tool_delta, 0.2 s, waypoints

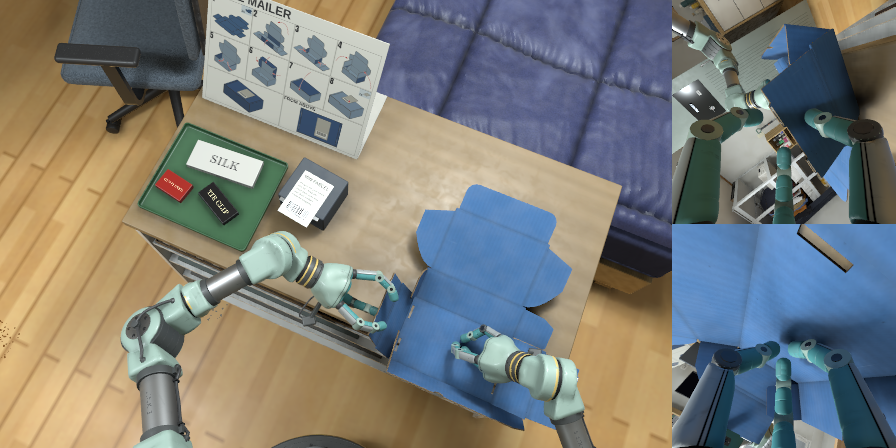R 267 1289 187, -49 79 37, -43 14 -89, 12, tips 0 -14 146, 12 7 147, -12 6 147. L 88 1170 238, 86 35 -38, -32 94 14, 52, tips 0 34 147, 30 -17 146, -29 -17 147. Base. Camera 2052, 0 94 34, 100 0 0

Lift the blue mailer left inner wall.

R507503506499500501524t500500500i532514506m500500500 L487475528509500500499t500499500i500500500m500500500 B500500500
